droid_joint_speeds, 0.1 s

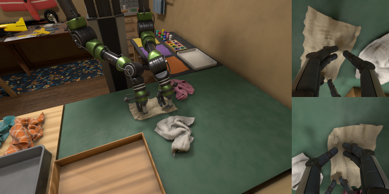R joints -35 14 69 -25 -49 -140, 528 49 37, 0 0 -100, -100 -10 0, 11, tips 0 -15 145, 12 13 146, -12 14 146. L joints -9 2 84 -20 -50 -148, 536 179 40, 0 0 -100, 97 26 0, 12, tips 0 15 146, 12 -14 146, -12 -14 146. Torso joints 737. Base. Camera 985 -63 600, -69 21 -70, 32 95 -4

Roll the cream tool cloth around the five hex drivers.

[0.00, 0.02, -0.11, -0.04, 0.08, 0.06, 0.91, 0.000, 0.000, 0.000, 0.000, 0.000, 0.000, 0.000, 0.000, 0.000, -0.01, 0.02, -0.11, -0.04, 0.08, 0.05, 0.90, 0.000, 0.000, 0.000, 0.000, 0.000, 0.000, 0.000, 0.000, 0.000, 0.000, 0.000, 0.000, 0.00]
